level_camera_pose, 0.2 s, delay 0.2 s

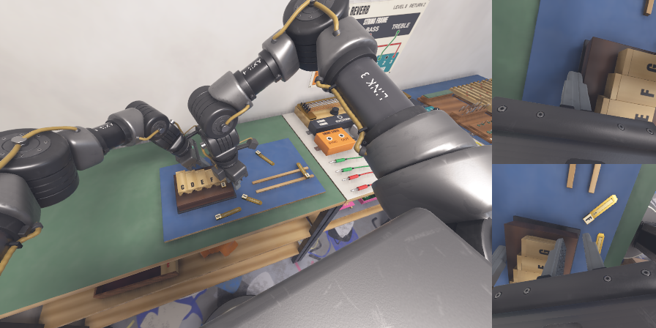R -40 511 365, 10 99 9, 68 0 -73, 28. L -147 555 473, 45 88 16, 32 0 -95, 0. Base. Camera 603, 0 76 65, 100 0 0
R490628341510599509568500427028 L463639368545588516532500405000 B500500500

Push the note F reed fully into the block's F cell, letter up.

R495631340523597500501500400028
